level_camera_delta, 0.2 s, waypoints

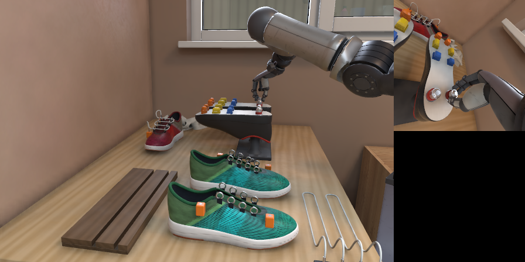R 237 209 1212, 0 100 0, -64 0 77, 14, tips 13 25 104, 20 52 106, 6 52 105, -8 34 55. Base. Camera 382, 0 27 96, 100 0 0

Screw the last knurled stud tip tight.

R500500500500519500499t499500500i500498499m499500500r500500500 B500500500
